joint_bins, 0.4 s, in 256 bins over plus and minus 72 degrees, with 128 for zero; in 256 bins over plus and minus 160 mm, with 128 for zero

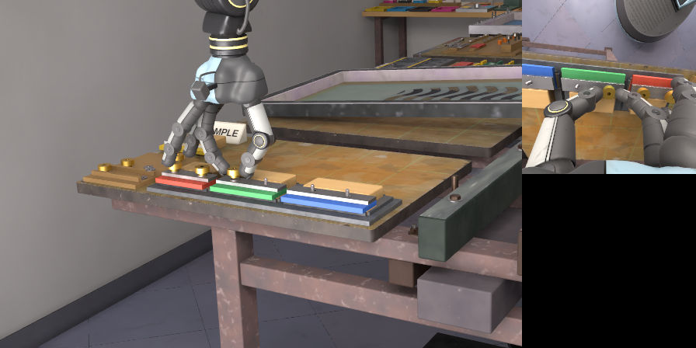R joints 16 27 23 128 -18 28 -115, 551 42 58, -2 3 -100, -72 70 3, 20, tips 0 -23 176, 30 108 169, 0 21 178, -30 108 169. Torso joints 588. Base. Camera 295 -1281 431, 21 94 -28, 97 -24 -6

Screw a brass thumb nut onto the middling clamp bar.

110 125 107 130 147 123 192 8 128 128 128 128 128 128 128 128 128 128 128 128 128 128 128 128
